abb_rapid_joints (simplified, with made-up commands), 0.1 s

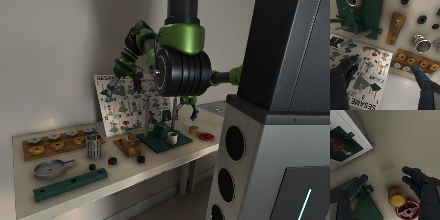R joints -19 18 58 42 -65 86, 558 8 877, 14 2 -99, 10 -100 0, 76, tips 0 -47 146, 12 46 147, -12 46 147. L joints 11 -18 129 -37 -108 -69, 359 336 1051, 32 5 -95, -59 79 -16, 120, tips 0 69 146, 12 -68 146, -12 -68 146. Torso joints 816. Base. Camera -403 313 1242, 93 -18 -31, -17 -98 8
T_ROB_R: MoveAbsJ [-18.9,18.3,58.5,41.6,-65.2,86.1], v10, fine, tool0;
T_ROB_R: g_MoveTo 75.6;
T_ROB_R: Set_thumb [0.0,-46.8,145.8];
T_ROB_R: Set_index [11.5,45.9,147.1];
T_ROB_R: Set_middle [-11.5,45.9,147.1];
T_ROB_L: MoveAbsJ [10.7,-18.4,128.8,-36.5,-108.4,-69.0], v10, fine, tool0;
T_ROB_L: g_MoveTo 119.9;
T_ROB_L: Set_thumb [0.0,69.2,145.8];
T_ROB_L: Set_index [11.5,-67.8,146.4];
T_ROB_L: Set_middle [-11.5,-67.8,146.4];
Set_torso [816.1];
Set_base [0.0,0.0,0.0];

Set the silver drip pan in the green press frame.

T_ROB_R: MoveAbsJ [-18.9,18.3,58.5,41.5,-65.2,86.1], v10, fine, tool0;
T_ROB_R: g_MoveTo 76.2;
T_ROB_R: Set_thumb [0.0,-46.8,146.0];
T_ROB_R: Set_index [11.5,46.7,146.9];
T_ROB_R: Set_middle [-11.5,46.7,146.9];
T_ROB_L: MoveAbsJ [22.6,-17.4,122.0,-35.8,-105.5,-67.2], v500, fine, tool0;
T_ROB_L: g_MoveTo 119.8;
T_ROB_L: Set_thumb [0.0,69.1,145.9];
T_ROB_L: Set_index [11.5,-68.1,146.7];
T_ROB_L: Set_middle [-11.5,-67.2,147.0];
Set_base [0.2,0.0,0.0];
